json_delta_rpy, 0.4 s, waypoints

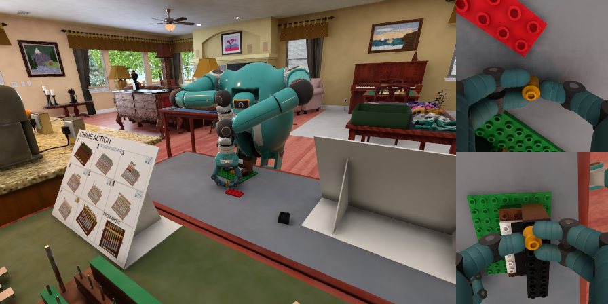R 359 50 97, -9 1 -100, -98 14 9, 6, tips 0 -14 129, 12 9 131, -12 9 130. L 512 141 5, -1 -2 -100, 54 -84 1, 7, tips 0 14 130, 12 -10 131, -12 -10 131. Base. Camera 1183 609 436, -78 -53 -33, -55 83 -4

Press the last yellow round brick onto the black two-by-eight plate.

{"right": {"position": {"x": 0.1, "y": -0.1, "z": 0.2}, "grip": 0.00, "thumb": {"thumb_x": 0.0, "thumb_y": 5.9, "thumb_z": -3.1}, "index": {"index_x": 0.0, "index_y": -4.1, "index_z": -2.0}, "middle": {"middle_x": 0.0, "middle_y": -6.8, "middle_z": -4.0}}, "left": {"position": {"x": 0.1, "y": 0.0, "z": -0.7}, "grip": 0.00, "thumb": {"thumb_x": 0.0, "thumb_y": -6.0, "thumb_z": -4.9}, "index": {"index_x": 0.0, "index_y": 5.1, "index_z": -3.9}, "middle": {"middle_x": 0.0, "middle_y": 6.1, "middle_z": -3.9}}}
